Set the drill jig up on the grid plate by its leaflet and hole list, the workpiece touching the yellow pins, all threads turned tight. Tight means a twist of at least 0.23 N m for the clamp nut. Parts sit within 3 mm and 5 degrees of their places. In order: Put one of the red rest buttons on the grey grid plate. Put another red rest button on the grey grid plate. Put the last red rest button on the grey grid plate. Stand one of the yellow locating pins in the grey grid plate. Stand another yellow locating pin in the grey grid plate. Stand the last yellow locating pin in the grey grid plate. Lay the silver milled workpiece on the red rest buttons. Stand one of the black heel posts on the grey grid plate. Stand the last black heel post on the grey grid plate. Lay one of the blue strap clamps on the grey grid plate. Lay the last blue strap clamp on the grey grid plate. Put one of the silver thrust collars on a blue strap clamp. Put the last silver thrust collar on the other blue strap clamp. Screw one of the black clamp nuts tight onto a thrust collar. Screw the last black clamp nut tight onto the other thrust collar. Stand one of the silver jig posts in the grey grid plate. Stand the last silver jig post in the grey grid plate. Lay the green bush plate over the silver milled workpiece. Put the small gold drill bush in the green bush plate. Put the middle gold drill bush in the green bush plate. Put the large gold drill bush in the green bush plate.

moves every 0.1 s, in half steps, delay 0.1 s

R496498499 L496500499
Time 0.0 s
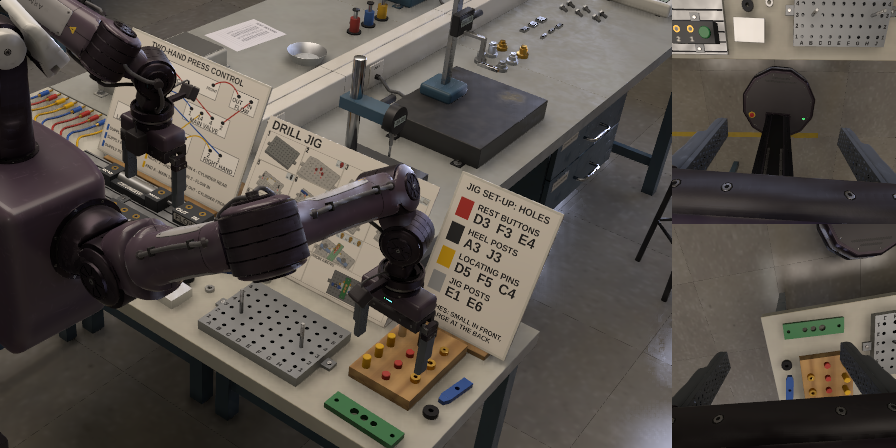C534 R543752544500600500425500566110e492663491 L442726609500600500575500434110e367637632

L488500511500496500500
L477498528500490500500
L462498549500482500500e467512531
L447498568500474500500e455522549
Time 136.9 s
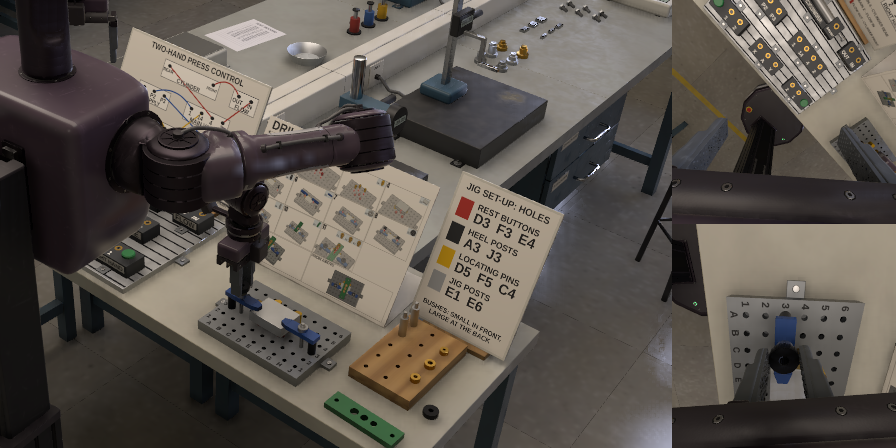C534 R480794629500600499566501575029e527686588 L398703680500600500599500514110e326633656

R499500499501612499500
R499500499501612499500
R499500499501612499500
R499500499501614499500e503518491
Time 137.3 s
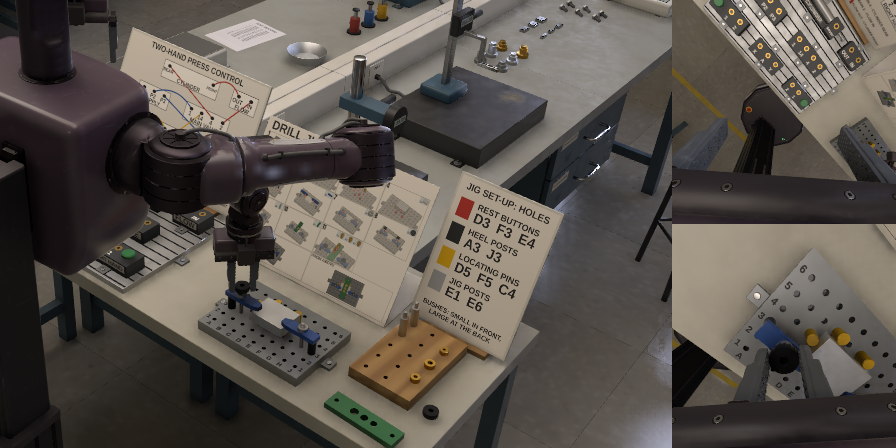C534 R480794630500600499600500497029e528691585 L398703680500600500599500514110e326633656

R499500499501614499500
R497500497501614499500
R497500497500612500500
R497500497500612500500e498518496
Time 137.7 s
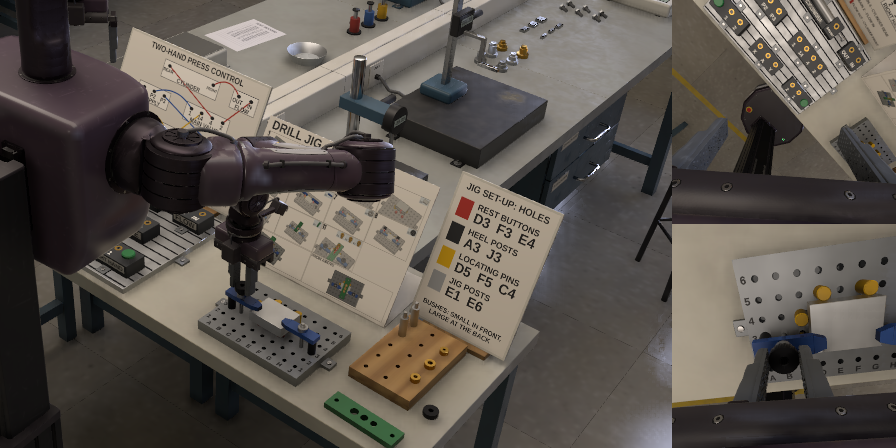C534 R480794629500600500562500421029e528696582 L398703680500600500599500514110e326633656

R497500497500612500500
R497500497500612500500
R497500497500612500500e497514497
R497500500500614500500e500494506
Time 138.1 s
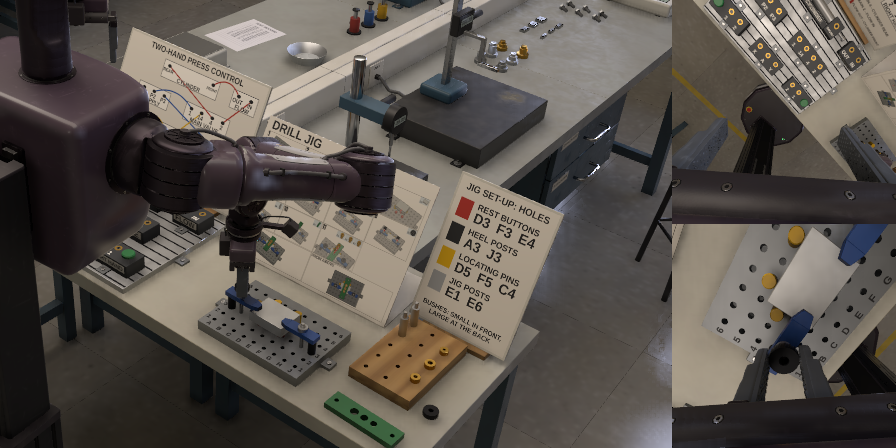C534 R480794629500600499481500402029e528699580 L398703680500600500599500514110e326633656

R497500500500614500500
R497500500500612500500e500504500
R497500500500612500500e499498504
R497500500501612499500
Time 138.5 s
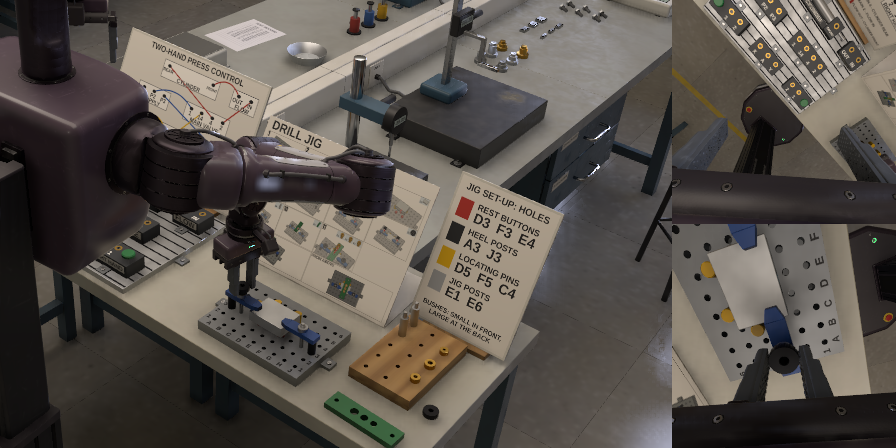C534 R480794629500600499412500452029e528699581 L398703680500600500599500514110e326633656

R497500500501612499500e500514494
R497500500501606499500
R499500499501566499500
hold
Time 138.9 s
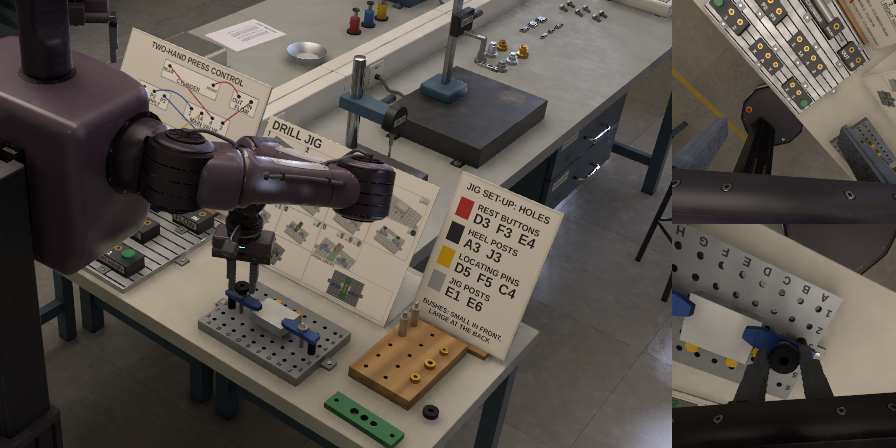C534 R480794629500600499404500529029e528702580 L398703680500600500599500514110e326633656

R499500499500504500500
hold
hold
R499500499500498500510
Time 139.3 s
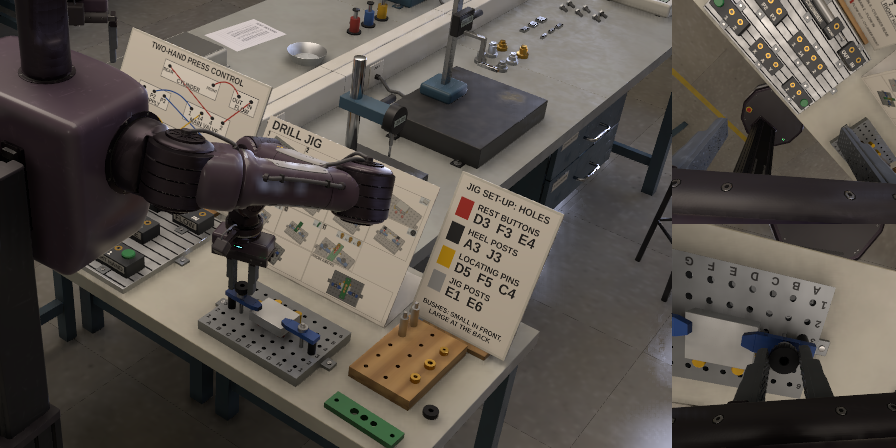C534 R480794629500600499406500533029e528702579 L398703680500600500599500514110e326633656

R499500499500498500507
hold
hold
R499500499500492500500
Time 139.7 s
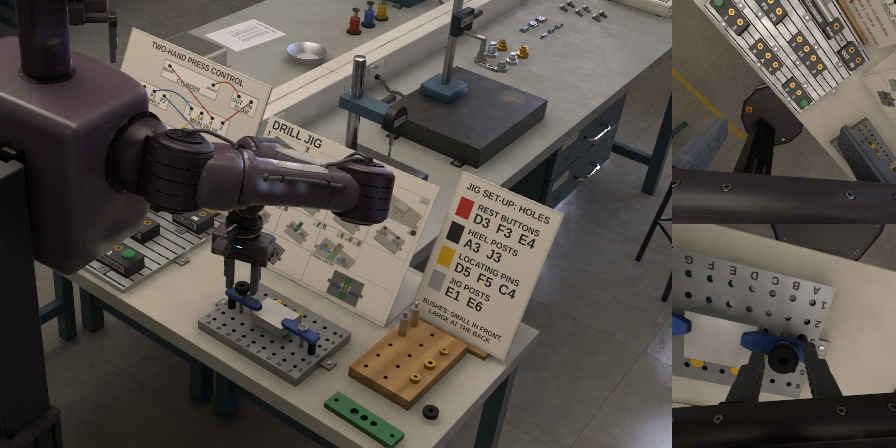C534 R480794629500600499405500532038e528702580 L398704680500600500599500514110e326633656

R500498497500452500500e502486507
R500498497500410500500
R500498500501392501500
R500498500500388500500e502480510
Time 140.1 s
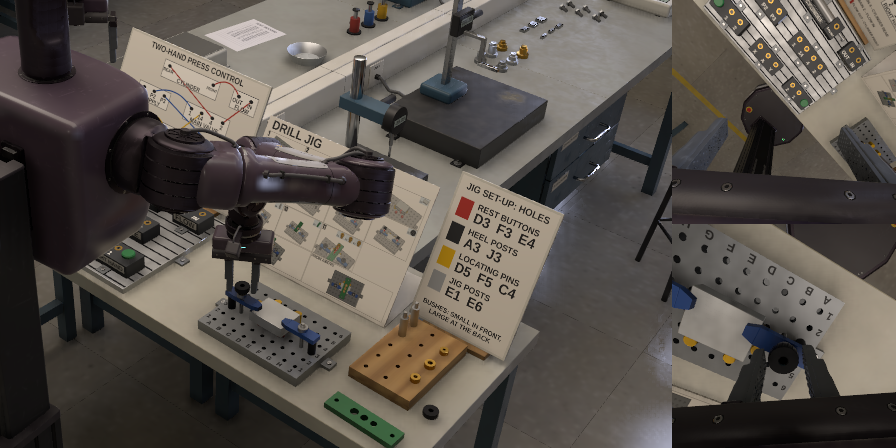C534 R480794629500600499400500496036e528700581 L398703680500600500599500514110e326633656

R500498497500386500500
R500500497500388500500
R500500497500388500500e500478511
R499498499500388500500
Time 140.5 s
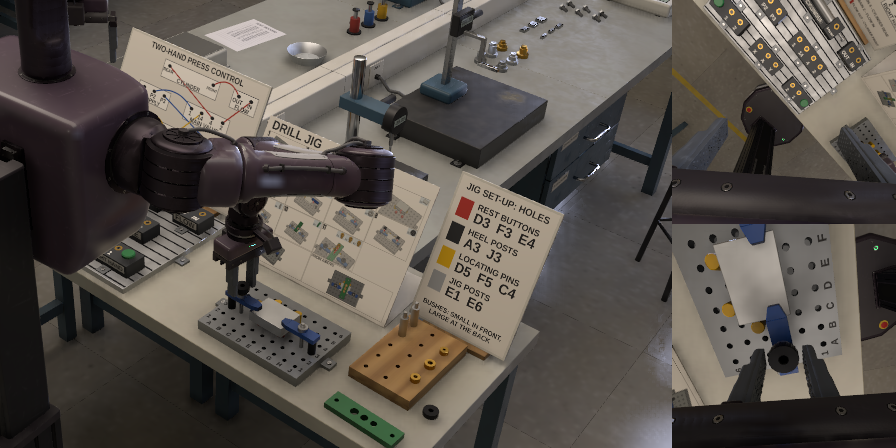C534 R480794629500600499447499415036e528694583 L398704680500600500599500514110e326633656

R500498497500386500500
R500498497500386500500
R500498497500388500500e498474514
R499500499500388500500
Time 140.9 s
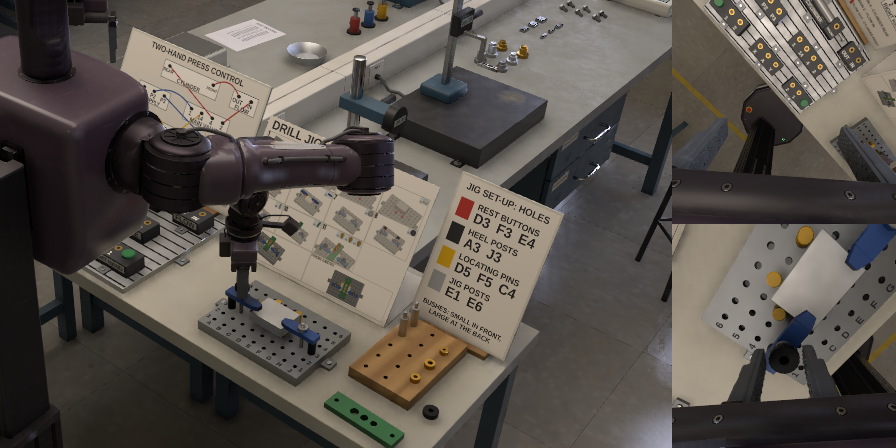C534 R480794629500600499531499405036e527690586 L398704680500600500599500514110e326633656

R500498500500388500500
R500498497500386500500
R500498497501388501500e495474514 Le506496503
R500500497499388501500
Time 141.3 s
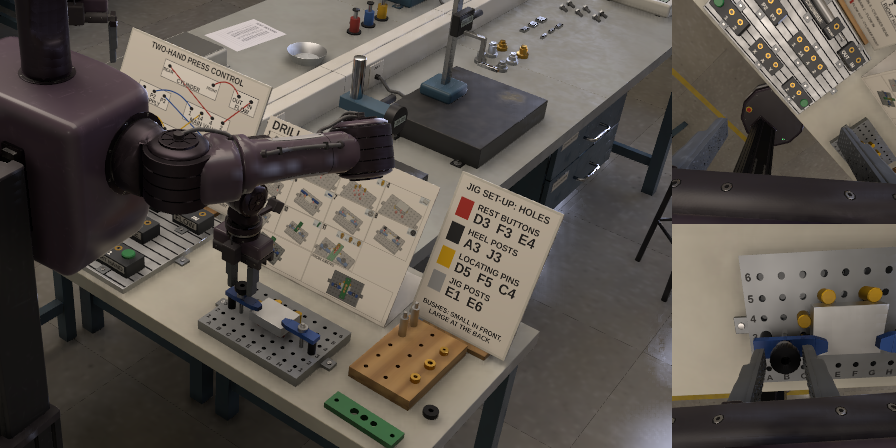C534 R480794629500600500593499462036e526684588 L398703680500600500599500514110e326633656

R500500497500388500500
R499500499500386500500e497494506
R499498499500388500500
R500498497500388500500e501502499
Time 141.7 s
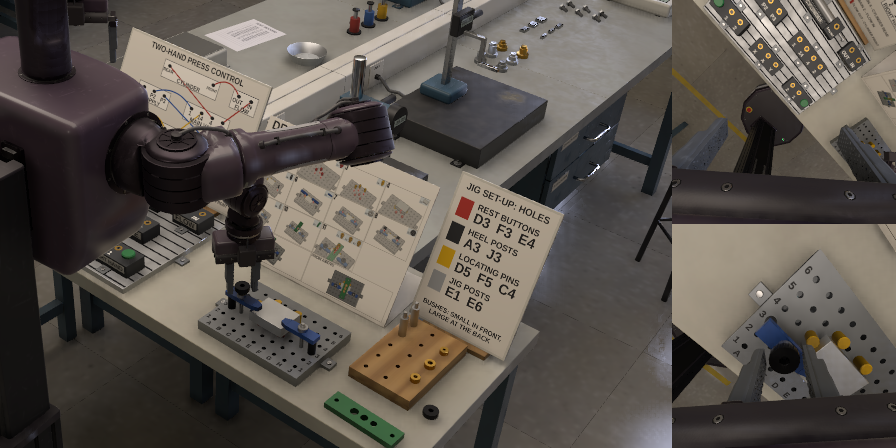C534 R480794630500600499589500546036e525681591 L398704680500600500599500514110e326633656

R500498497500388500500
R500500497499388501500e501504499
R500498500500386500500
R500500497500394500482
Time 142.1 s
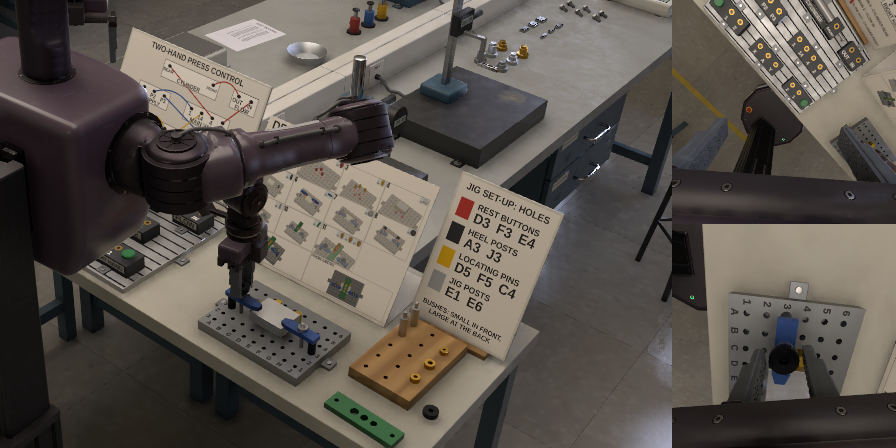C534 R480794630500600499522501598036e525681590 L398704680500600500599500514110e326633655

R500498497500436500500
R500498497500478500500
hold
R499500499500510500500
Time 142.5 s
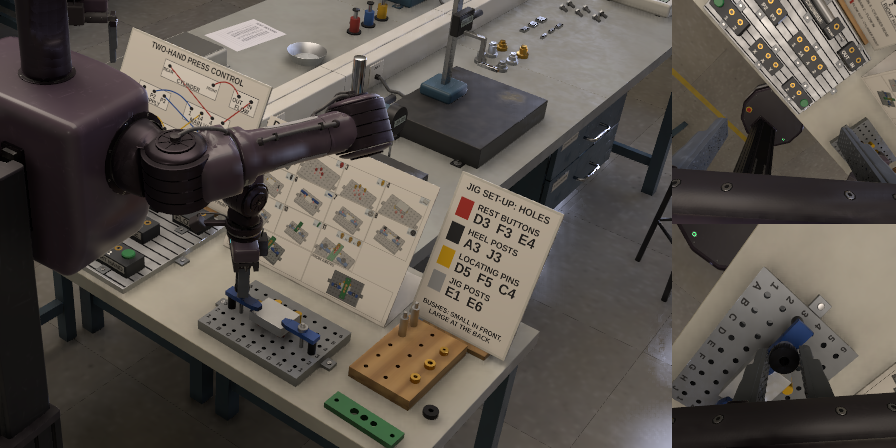C534 R480794629500600500482500598029e525679591 L398703680500600500599500514110e326633655

R499500499500550500500
R499500499501592501500
R499500499501610501500
R499500499500612500500
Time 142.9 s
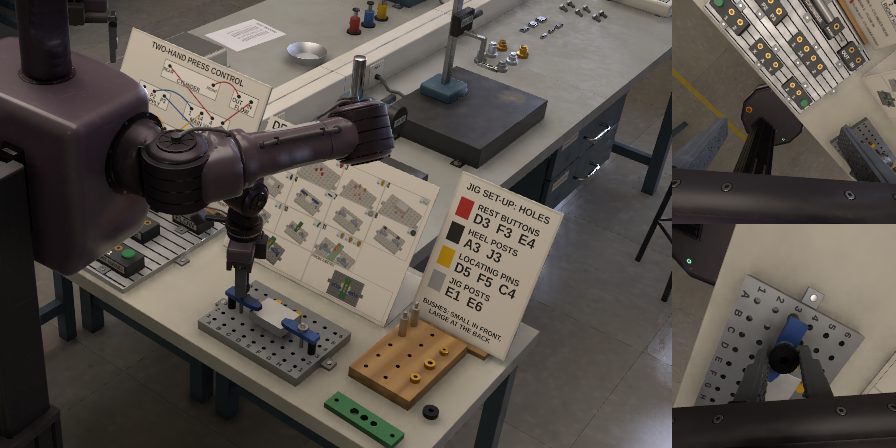C534 R480794629500600500518500598029e526682590 L398703680500600500599500514110e326633655

R499500499500614500500
R499500499503614500500
R499500499501612499500e504520490
R499500499500612500500
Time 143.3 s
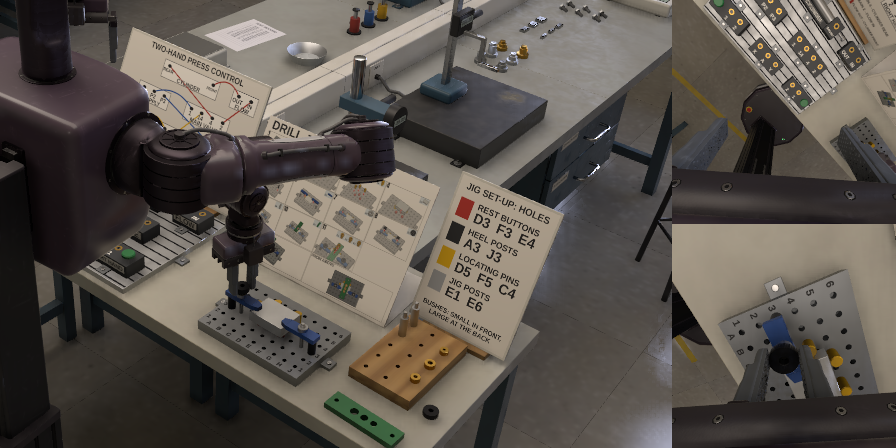C534 R480794629500600500587500549029e527688586 L398703680500600500599500514110e326633655

R499500499500614500500
R499500499501614499500
R499500499501612499500e500518494
R499500499500612500500
